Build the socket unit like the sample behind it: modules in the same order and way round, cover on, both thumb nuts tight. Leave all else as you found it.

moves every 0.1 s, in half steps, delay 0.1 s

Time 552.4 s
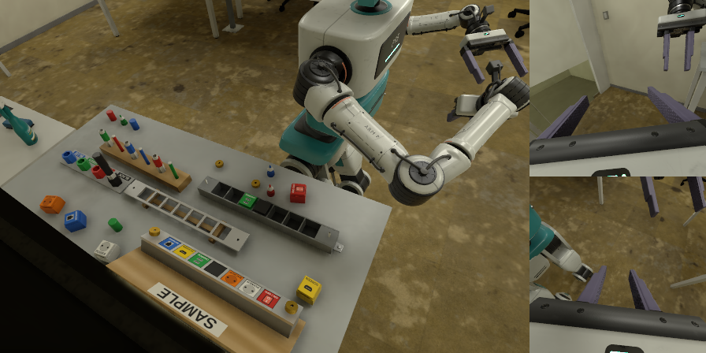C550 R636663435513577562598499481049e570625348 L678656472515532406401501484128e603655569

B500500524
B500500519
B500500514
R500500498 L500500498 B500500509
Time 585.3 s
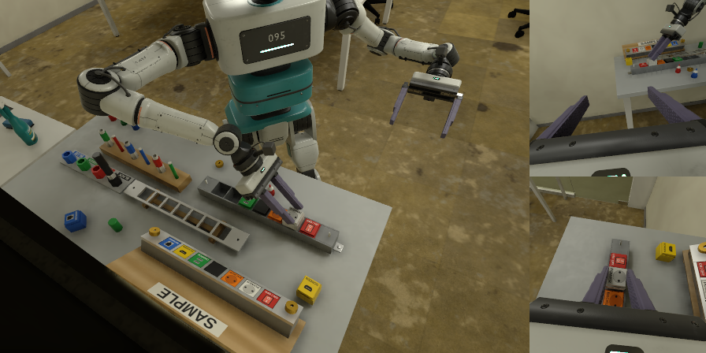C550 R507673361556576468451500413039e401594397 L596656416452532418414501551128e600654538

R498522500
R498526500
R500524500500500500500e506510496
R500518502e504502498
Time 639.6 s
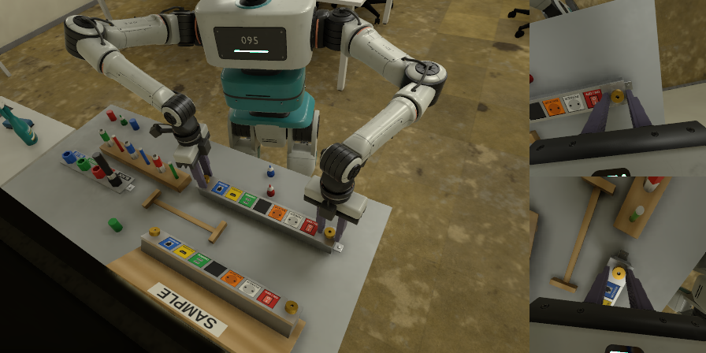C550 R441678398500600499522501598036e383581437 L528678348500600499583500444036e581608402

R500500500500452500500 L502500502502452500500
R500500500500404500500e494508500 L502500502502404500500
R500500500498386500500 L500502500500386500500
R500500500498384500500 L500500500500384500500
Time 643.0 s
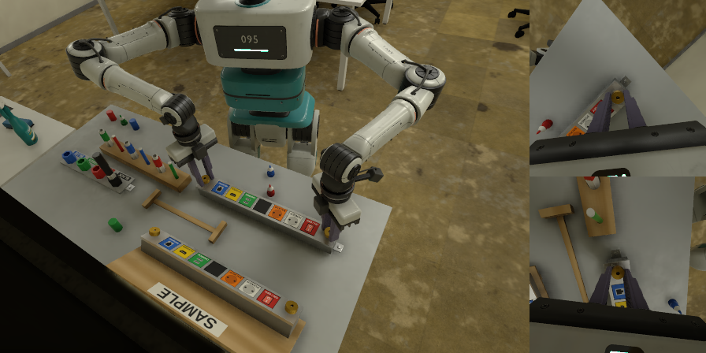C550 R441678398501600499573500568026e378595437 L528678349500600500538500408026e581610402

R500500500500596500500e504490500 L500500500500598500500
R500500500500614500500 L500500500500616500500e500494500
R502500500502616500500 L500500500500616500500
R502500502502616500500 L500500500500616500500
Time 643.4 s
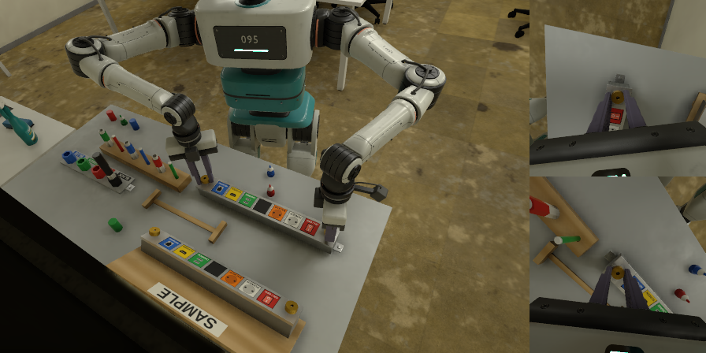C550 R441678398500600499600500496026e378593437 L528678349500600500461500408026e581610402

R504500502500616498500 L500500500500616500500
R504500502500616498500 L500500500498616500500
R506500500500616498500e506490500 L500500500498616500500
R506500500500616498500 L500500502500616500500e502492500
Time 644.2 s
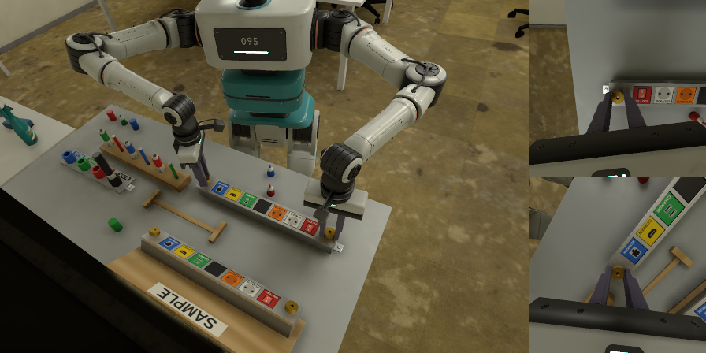C550 R440678399499600500478500402026e379591437 L528678349499600499417500555026e581609402

R508500495498616496500e504486500 L502500502500616498500
R507500493498616498500 L502500502500616498500
R507500493498616498500 L502500500500616498500
R505500494496616498500 L502500500500616498500
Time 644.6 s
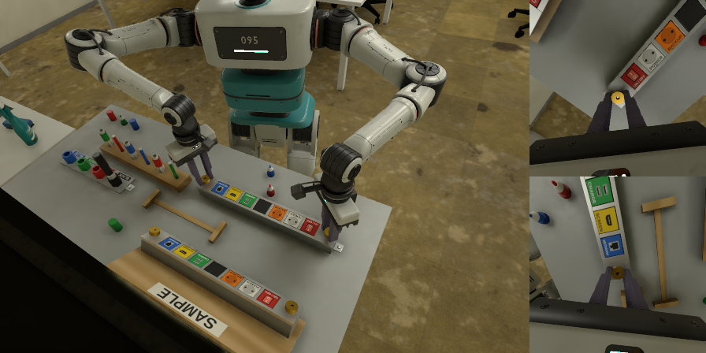C550 R440679399500600501417500444026e380589437 L528678349499600499478500598026e581609402

R505500492496616498500 L502500500500616498500
R505500492498616498500e506486500 L502500500500616500500
R503500492498616498500e508482499 L502500500500616500500
R503500492498616500500 L502500500500616498500
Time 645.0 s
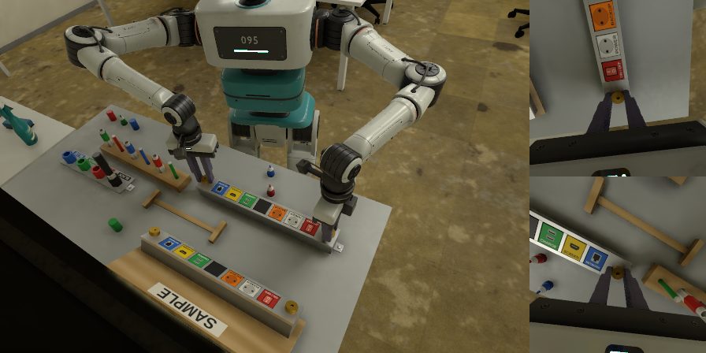C550 R441679399500600500408500538026e381586437 L528678349499600500569501572026e581609402

R501500492498616500500 L502500500500616498500
R501500492498618500500 L502500500500618500500
R499500492498618500500 L502500500500618500500
R500500494498616500500e510484499 L502500500500616498500
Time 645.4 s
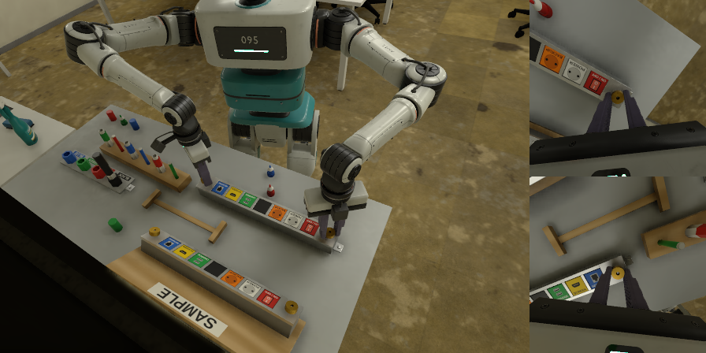C550 R441679399501600500471500596026e382584437 L528678349499600500600501492026e581609402

R500500494498608500510 L502500500500608498510
R500500496498568500500 L502500500500568500500
hold
R500500498500504500500
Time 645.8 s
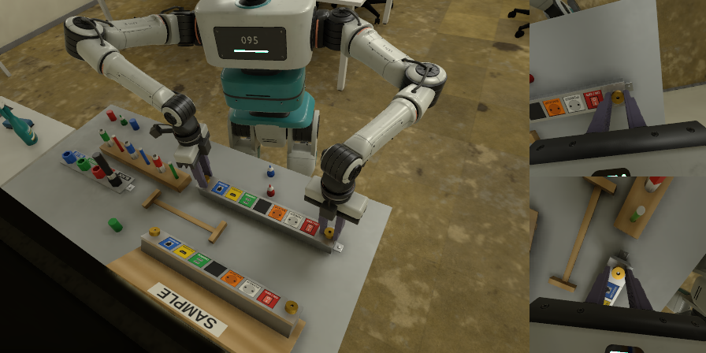C550 R441679398501600499522501598036e383582437 L528678349499600500583501444036e581609402

hold
hold
hold
hold
R500500500500450500500 L498500500500452500500
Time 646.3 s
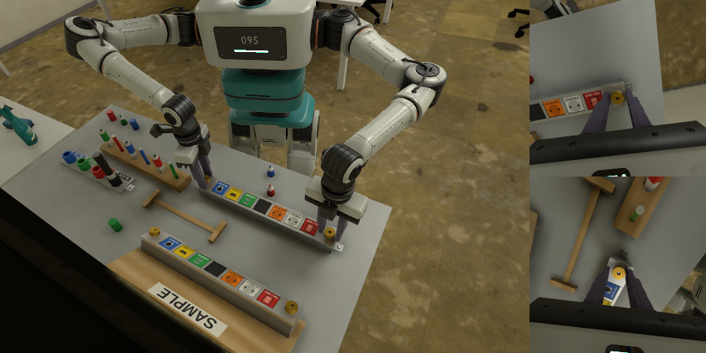C550 R441679398501600499522501598036e383582437 L528678349500600500583500444036e581609402

R500500500498402500500e496508500 L498500500500404500500
R498502500498386502500 L500502500500386500500e500496500
R498500500498384502500 L500502500500384500500
R500500500500384500500 L500500500500384500500
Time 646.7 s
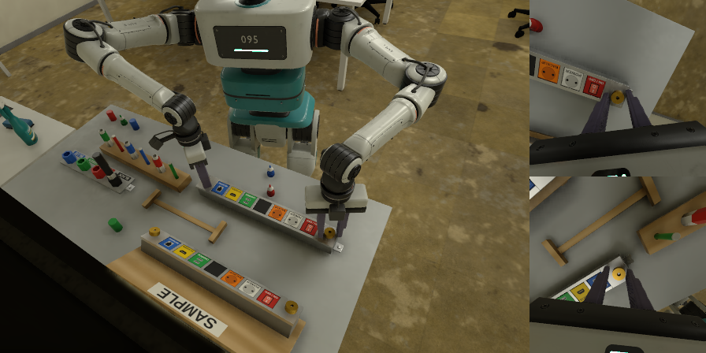C550 R441679398500600499455501589036e382583437 L528678349500600500600500509036e581609402

R500502500500384500500 L500500500500384500500
R500500500500384500500 L500500498500384500500
R500500500500384500500 L500500500500384502500
R500500498498384502500 L500500500500384502500e502494500
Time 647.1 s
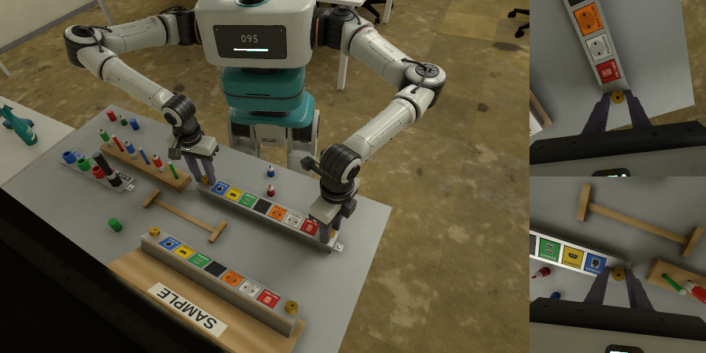C550 R441679398501600499401501512036e380587437 L528679349500600500548500588036e581610402

R500500500498384500500e498508502 L500500500500384500500
R500500502500384500500 L500498500500384500500
R500498500500384500500 L500498500500384502500
R500500500500384502500 L500502500500384502500
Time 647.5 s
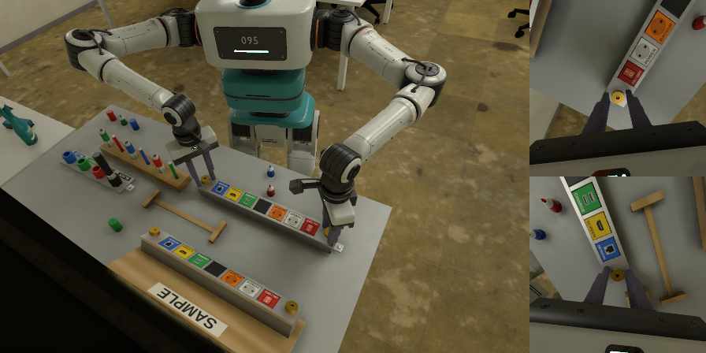C550 R441679398501600499427500432036e379590437 L528678349500600500463500593036e581609402

R500500500500384502500e500506498 L500502500500384500500
R500502500500384500500 L500500500500384500500
R500500500500384500500 L500500500500384500500
R500500500500384500500e498506500 L500500500500384500500
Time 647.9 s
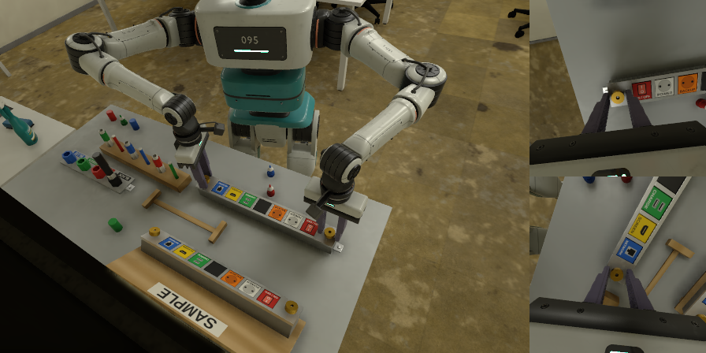C550 R441679398500600499506499400036e379592437 L528679349500600500405500531036e581609402

R500500500500384500500 L500500500500384502500
R500500500500384500500 L500500500500384502500
R500500500500384500500 L500500500500384500500
R500500500498384502500e500502500 L498500498502384500500
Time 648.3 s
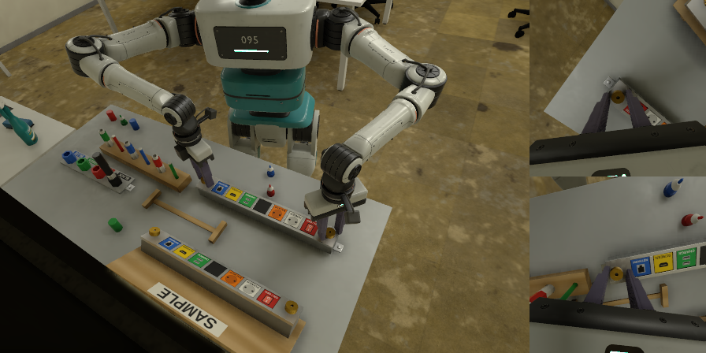C550 R441679398501600499580499440036e378594437 L528679349500600499415499447036e581610402

R500500500498384502500 L498500500500384500500e498494498
R500500500500382500500 L500500500500384500500
R500500500500382500500 L500498500500384500500
R500500500500384500500e502502498 L500500500500384502500
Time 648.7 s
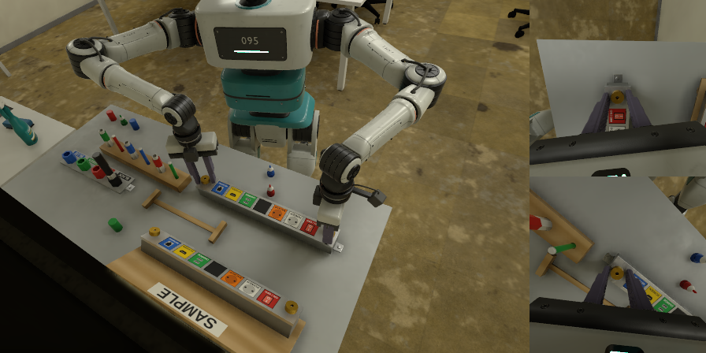C550 R441679398501600499599499513036e378595437 L528679349500600499475499403036e581609402

R500500500500392502464 L500500500500394502464
R500500500500432502500 L502500500502434500500
R500502500500476500500 L500502500502476500500
L498500500500496500500
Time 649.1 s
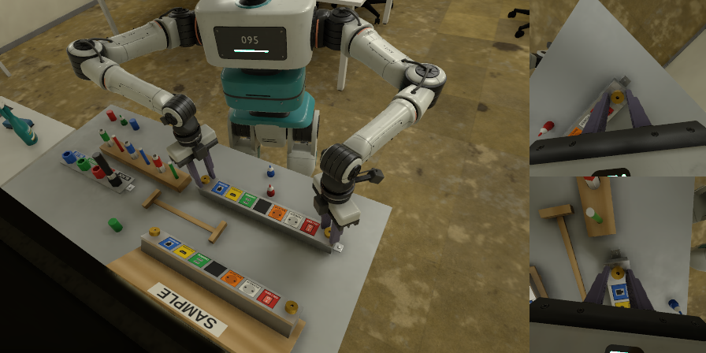C550 R441679398500600499572500569026e378595437 L528679349500600500537500407036e581610402

L500500500
hold
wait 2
R500500500500550500500 L500500500500548500500
R500500500500598500500 L500500500500598500500
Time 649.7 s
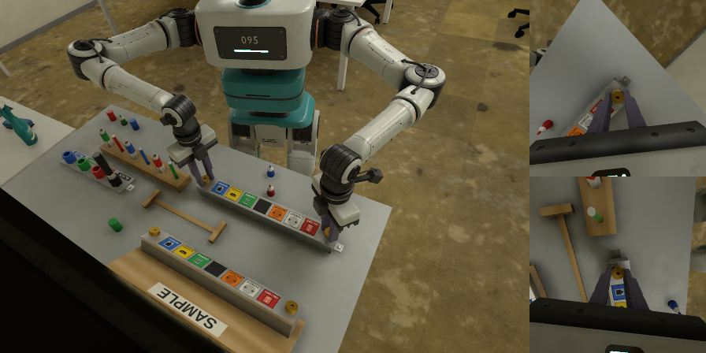C550 R441679398500600499575500566026e378595437 L527679349500600500533500406026e581610402

R500500500500614500500e502492500 L500500500498614500500
R502500500500616500500 L500500500498616500500
R502500502500616500500 L500500498498616500500
R504500502500616498500e504488500 L500500498498616500500
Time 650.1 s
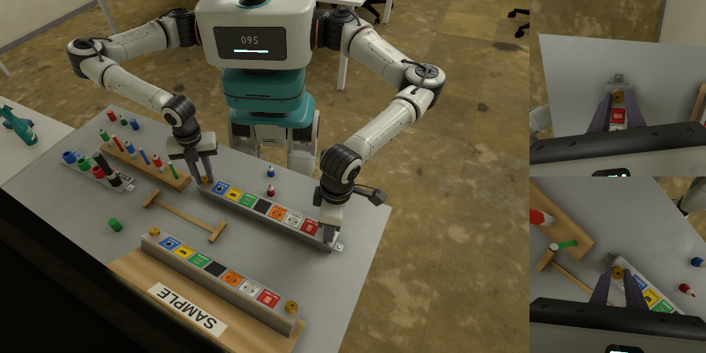C550 R440679398500600499599500486026e378594437 L527679349500600500450500413026e581610402

R504500502500616498500 L500500498498616500500
R506500502500616498500 L500500498498616500500
R506500500500616498500 L500500498498616500500
R508500499500616498500 L500500498498616500500
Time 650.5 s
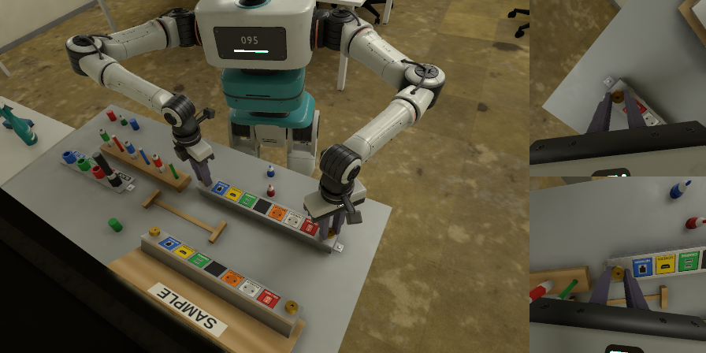C550 R440679398499600499561500421026e379593437 L528679349500600500404500472026e581610402

R508500499500616498500e502492500 L498500498498616500500
R508500497500616496500e504488500 L498500498498616500500
R508500495498616496500e504488500 L498500498500618500500
R508500495498616498500 L498500498500618500500
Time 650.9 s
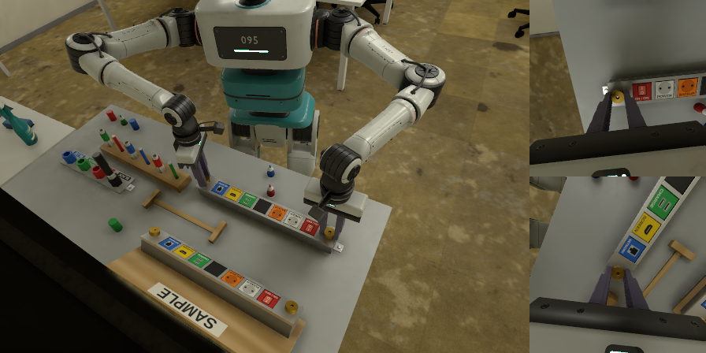C550 R440679399499600500468500405026e379590437 L528679349500600500423500564026e581610402

R507500493498616498500 L498500498500616500500
R507500493498616498500 L498500498498616500500
R507500491496616498500e506488500 L498500498500616500500
R505500492496616498500e506486500 L498500498500616500500e502492498
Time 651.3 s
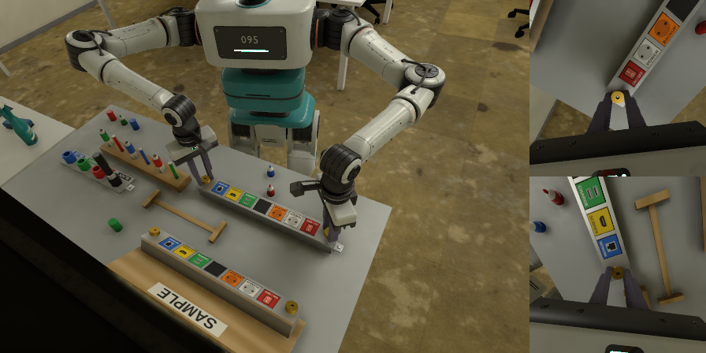C550 R440679399500600500407500464026e380589437 L528679349500600500500500600026e581610402

R505500492496616498500e506486500 L498500500500616500500
R503500492498616498500e506488500 L498500500500616500500
R503500492498618500500 L498500500500616500500
R501500492498618500500 L498500500500616500500
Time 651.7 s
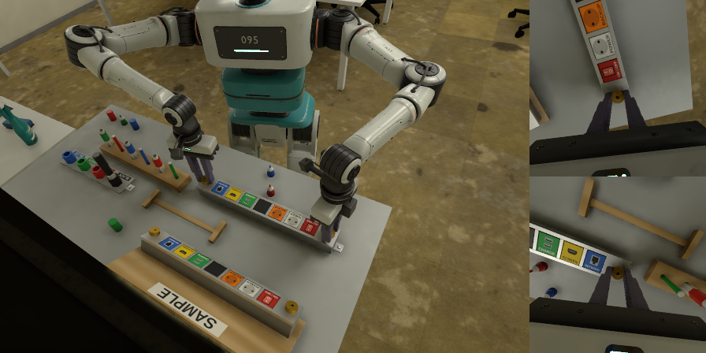C550 R441679399500600500408500538026e381587437 L528679349500600499569500572026e581609402

R501500492498616500500 L498500500500618500500
R499500492498616500500 L498500500500618500500
R500500494498616500500e510480499 L498500500500616500500
R500500494498608500510 L500500500500608500510
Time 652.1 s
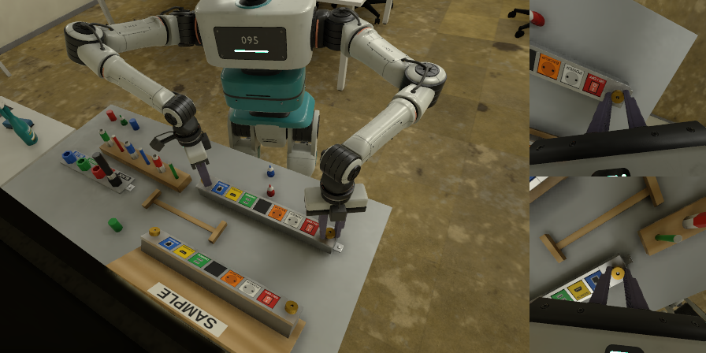C550 R441679399501600500481500598026e382583437 L528679348500600500598500482026e581609402

R500500496498568500500 L500500500500568500500
R498500496498524500500
hold
L500500500500500500500
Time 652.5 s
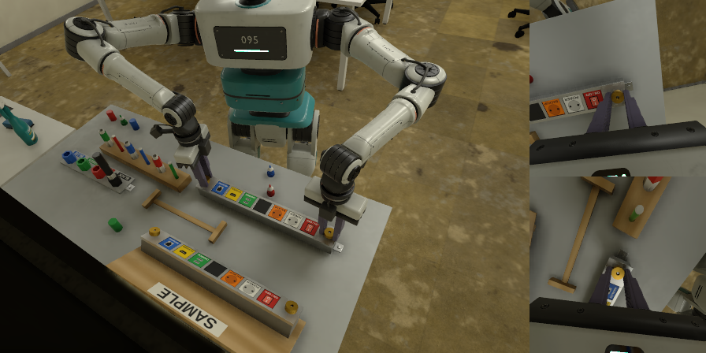C550 R441679398501600499522500598034e383582437 L528679349499600500583500444029e581609402

hold
hold
hold
R500500500500452500500 L500500500500452500500
R500500500500404502500 L500500500500404500500
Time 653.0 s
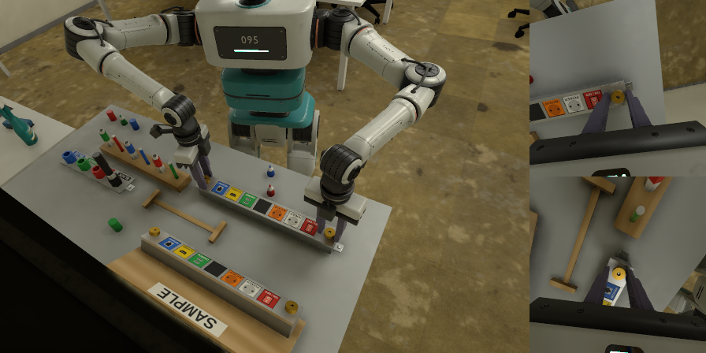C550 R441679398501600499518501598036e382583437 L528679349499600500585500448036e581609402

R500500500500386502500 L500500502500386500500
R500500500500384500500 L500500500500384500500
R500500500500384500500e496508500 L502500500500384500500e502496498
R500500500500384500500 L500502500500384502500
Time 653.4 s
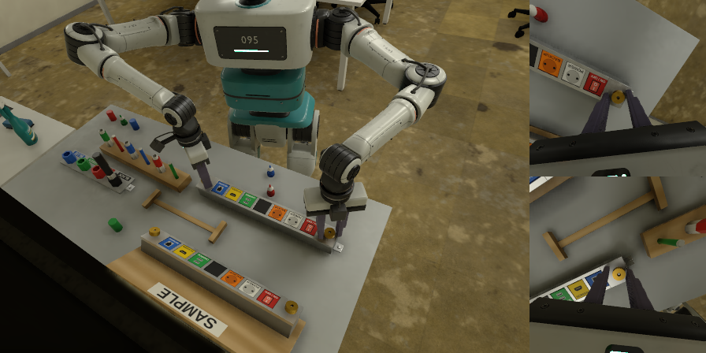C550 R441679398500600499437501578036e381586437 L528679349500600499595500530036e581609402

R502500500498384500500 L500500500500384502500
R500500500498384500500 L500500500502384502500
R500500500500384500500 L500500500502386500500
R500500500500384500500e498506500 L500500500500386500500
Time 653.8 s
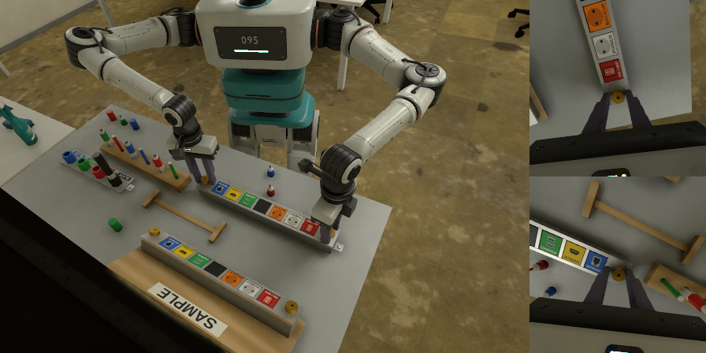C550 R441679398500600499400501502036e380589437 L528679349500600500539500592036e581609402

R500500500500384502500 L500500500500384500500
R500498500500384502500 L500500500500384500500e500496500
R500500500500384500500 L500500500500384500500
R500500500500384500500 L500500500500386500500
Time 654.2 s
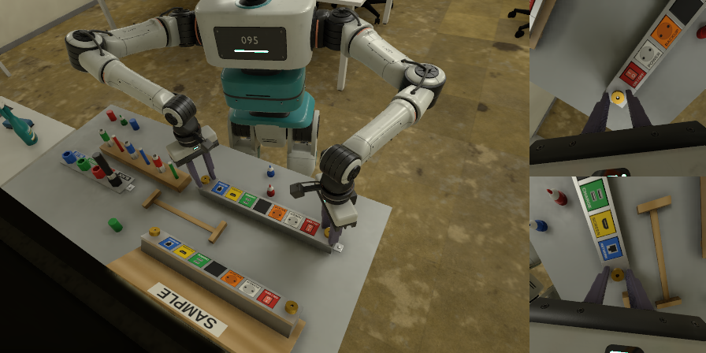C550 R441679398500600499434499425036e380590437 L528679349500600500454500589036e581609402

R500500502500384500500e498506500 L500500500500386502500
R500500500500384500500 L500500500500384502500
R500500500500384500500 L500500500500384500500
R500500500500384500500 L500500500500384500500
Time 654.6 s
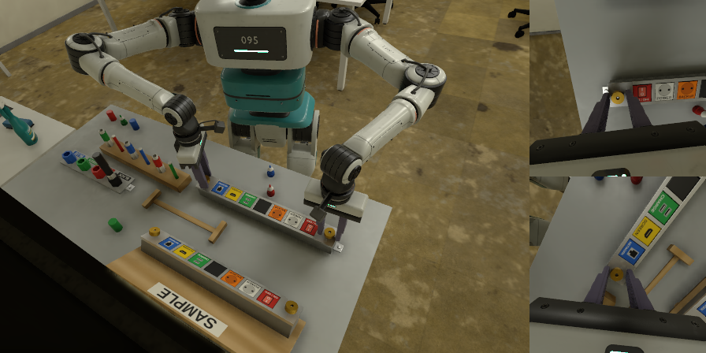C550 R441679398500600499516499401036e379592437 L528679349499600500403499523036e581610402

R500500500500384500500e500502500 L500500500500384500500
R500500500500384500500 L502500500500386500500e500498500
R500500500498384500500 L500500500500386500500
R500500500498384500500 L500500500500384500500
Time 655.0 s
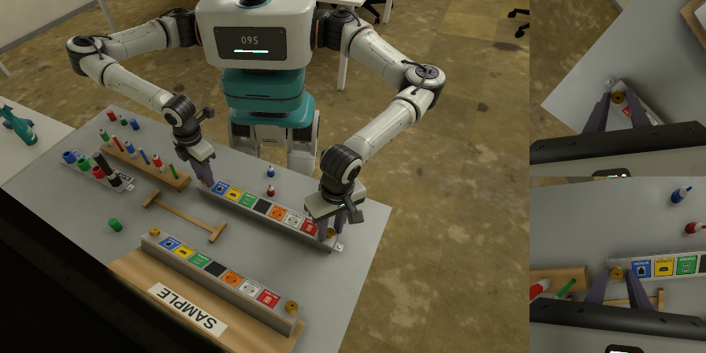C550 R441679398501600499586499449036e378593437 L528679349500600499420500441036e581610402

R500500500500384502500 L498500500500384500500
R500500500500384502500 L500500500500384502500e502494500
R500500500500384500500e500506500 L500502502500386502500
R500500500500392500464 L500498500502394500464
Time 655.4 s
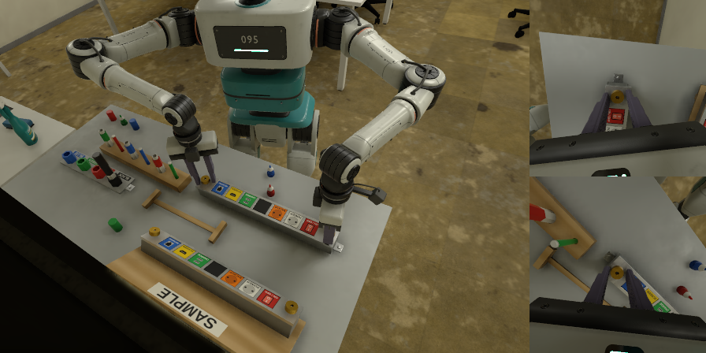C550 R441679398501600499594500533036e378595437 L528679349500600499494499400036e582609402

R500498500500432500500 L500498500502432500500
R500500500500476500500
R500500500
L500500500500500500500
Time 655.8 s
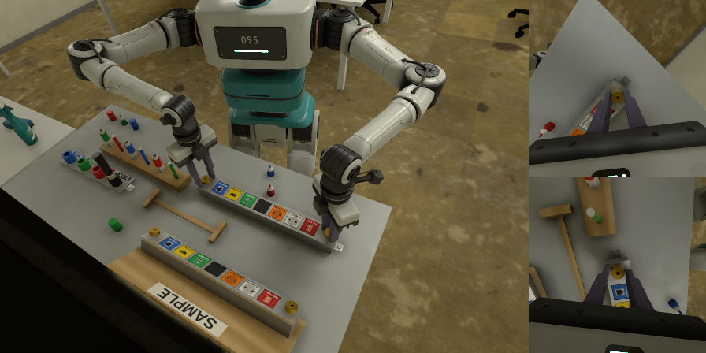C550 R441679398501600499573500568026e378596437 L528679349500600500534500406026e581609402

hold
hold
hold
R500500500500548500500 L500500500500548500500
R500500500500596500500e502492500 L500500500500596500500
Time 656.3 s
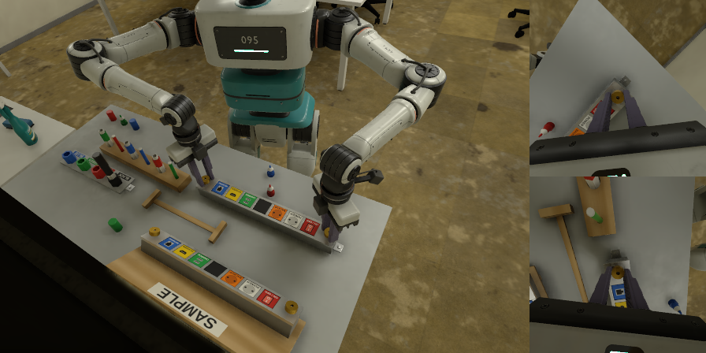C550 R441679398501600499576500565026e378596437 L528679349500600500530500405026e581609402

R500500500500614500500 L500500500500614500500
R502500500500616500500 L500500500498614500500
R502500502500618500500e506490498 L500500500498614500500
R504500502500616500500 L500500500498616500500
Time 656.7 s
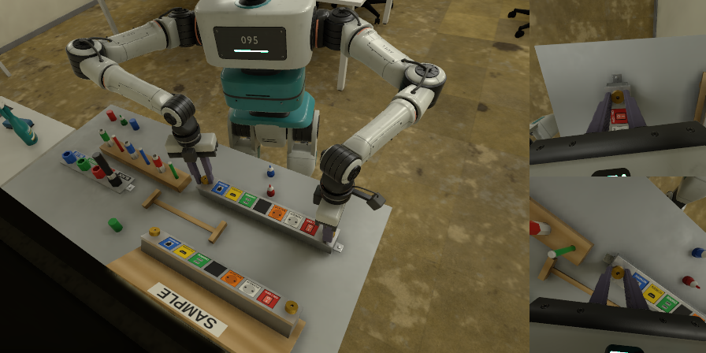C550 R440679398500600499597500474026e378594437 L528679349500600500440500420026e581609402

R504500502502616498500 L500500500498616500500
R506500502502616498500 L500500500498614500500
R506500500500616498500e504488500 L500500500500614500500
R508500499500616498500 L500500500500616500500
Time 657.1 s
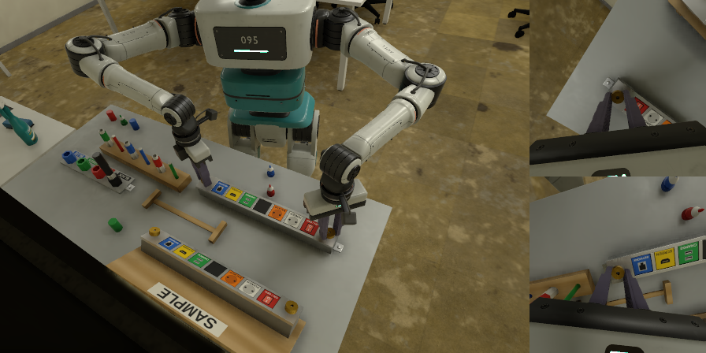C550 R440679398500600499542500409026e379592437 L528679349500600500400500494026e581610402

R508500497500616498500 L500500500500616500500
R508500497498616496500 L500500500500616500500
R508500495498618496500e504490500 L500500500500614500500
R508500495498618498500 L500500500500614500500
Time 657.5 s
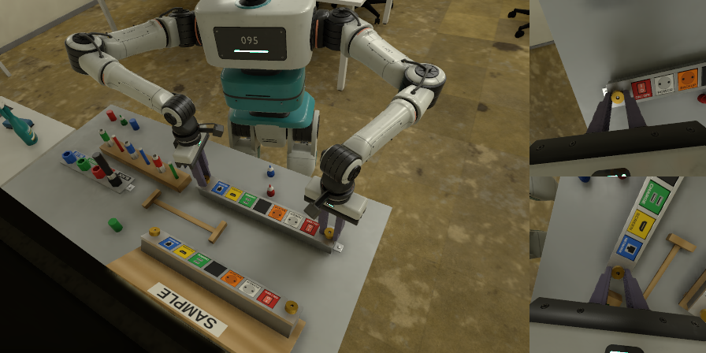C550 R440679399499600500457500410026e379590437 L528679349500600500431500572026e581610402

R507500493498616498500 L500500500498616500500
R507500493498616498500 L500500500498616500500
R505500494498616498500e502488502 L500500500500616500500e498492502
R504500496498618498500 L500500500500616498500
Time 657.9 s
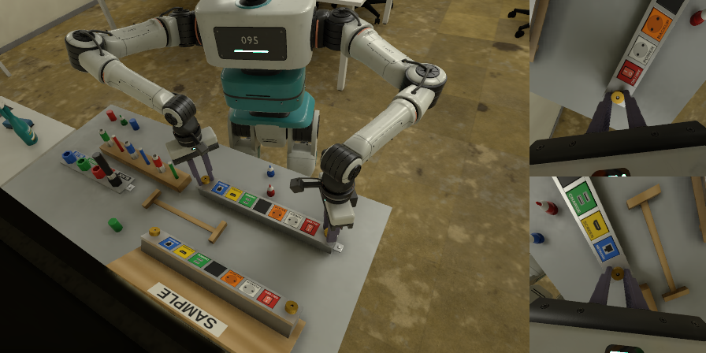C550 R441679398500600500403500474026e380589437 L528679349499600500510500600026e581609402

R504500498498620498500 L500500500500616498500
R504500500500618498500 L500500500500616500500
R504498500500616498500e508484499 L502500500500616500500
R504498500500620498500 L502500498498618500500
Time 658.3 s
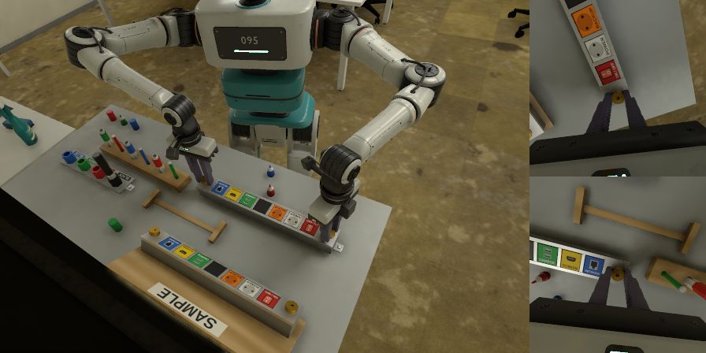C550 R440679398500600499418500558027e381586437 L528679349500600500582500557027e581609402

R506498500500620498500 L500500500498618500500
R504498498500610498500 L500500500500608500500
R504498496498570498500 L500500500500568500500
L500500500500526500500
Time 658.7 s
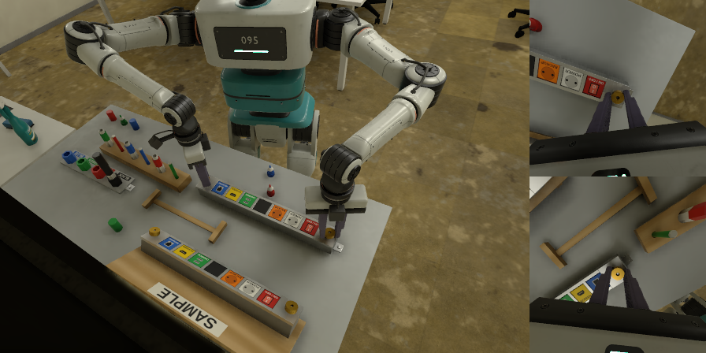C550 R441679398500600499478501598026e382584437 L528679349500600500599500489026e581609402

R504498496500506500500
hold
hold
R502498496498548498500 L500500500500548500500
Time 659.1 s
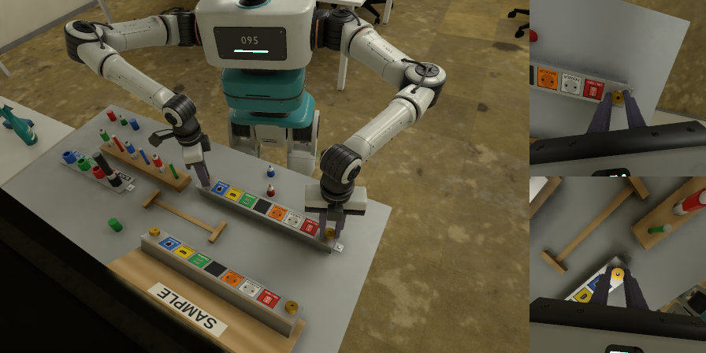C550 R441679399500600500480500598026e382584437 L528679349500600500599500487025e581609402

R502498496498586498500e506484502 L500500500500586500500
R502498496500566498500 L500500500500566500500
hold
hold
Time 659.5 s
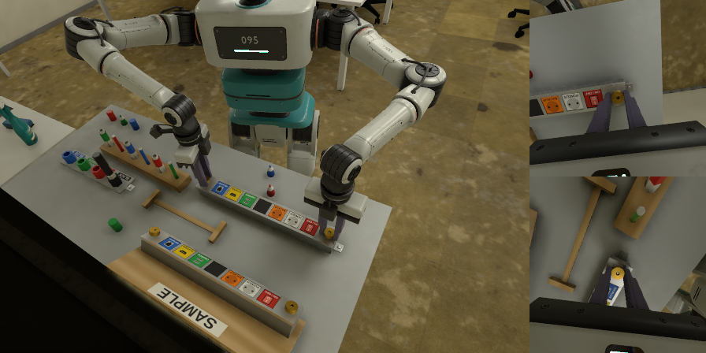C550 R441679398501600500521500598026e383582437 L528679349500600500585500448026e581609402

hold
R500500496498500500517 L500500500500500500516
hold
hold
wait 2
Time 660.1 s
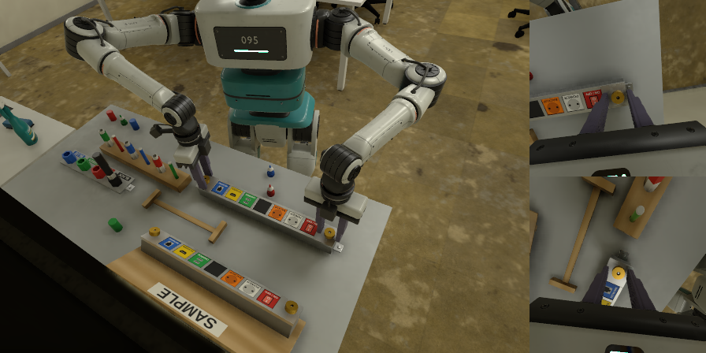C550 R441679398501600499522501598043e383582437 L528679349500600500585500448042e581609402

hold
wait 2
R498480500500494502500 L506486503502492498500
R494462500500484506500 L511470509506482498500
R480454502501464512500 L515464515512462495500
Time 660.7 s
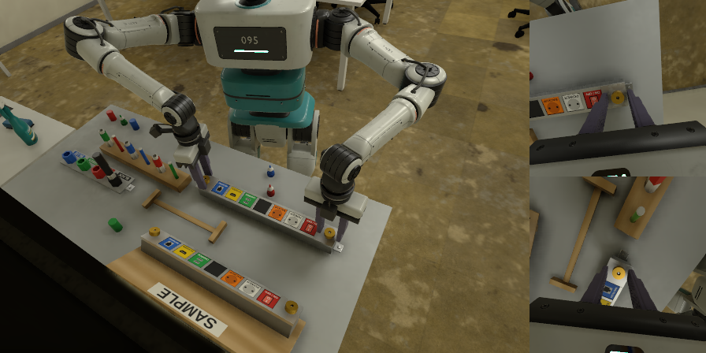C550 R441677398500600499520501598043e383581437 L528678349500600501586500450041e581609402

R466456501501446516500 L522468520518442495500
R460460499499438518500 L522474520520434494500
R462464499498434520500 L520478518522432496500
R464468499496432520500e499488510 L518480519522432500500e502492502
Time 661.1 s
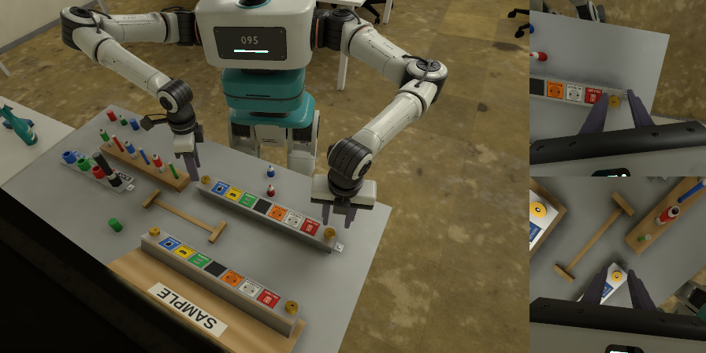C550 R433667398488599496478501598043e382576441 L533670353501599514600500492042e580606401

R466470499492432519500e486476527 L520482518522432504500e513494507
R466470499489434517500 L520484518523432506500
R468472501487434515500 L520484518521432508500
R468474497485432513500 L517484517519434510500
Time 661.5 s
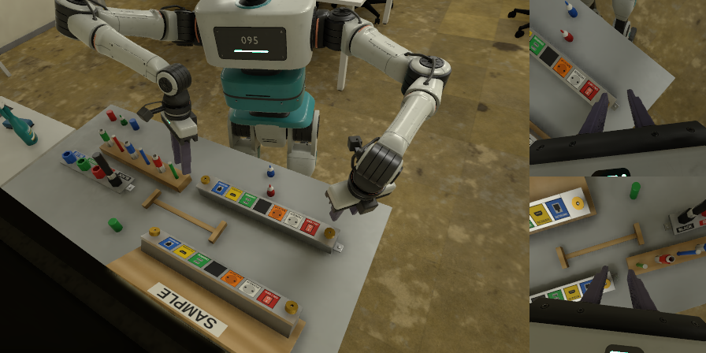C550 R427661398480597483438501578043e379572446 L536667357489596527593501537042e583605403

R469472494485432513500 L517484517517434513500
R469472494483434511500e442512573 L518484519515432517500
R467472493481434508500e435526590 L520484518514432519500
R465472493480432504500e430546606 L522484520512432519500
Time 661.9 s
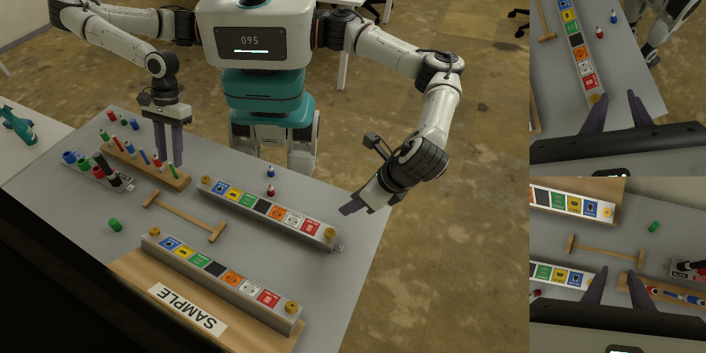C550 R420655397485591462407501537043e368573460 L540663361465590527563501578042e595607411

R463470495482432501500 L522482520510432519500
R462470499482434499500 L524480522506436522500
R462468503482436497500 L524478522504442520500
R460464507482438497500 L524480522501458514500
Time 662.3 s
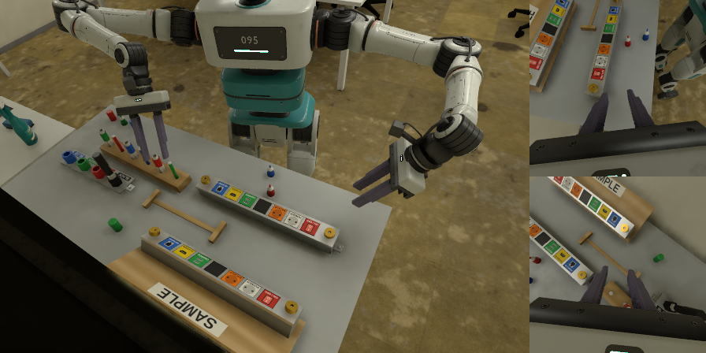C550 R411647396511584446402501482043e352591491 L546659366440580506511501599042e614608434

R461462509482440495500 L522482520501476508500
R464466505488456495500 L513490513500490504500
R472472500494476498500
R484484499498490500500 L502502500
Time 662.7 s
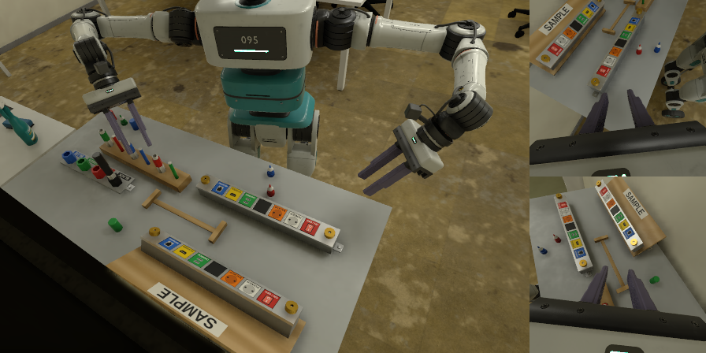C550 R403639398534577445415500447043e351601503 L550655369436577496494501600041e618607443

hold
hold
hold
hold
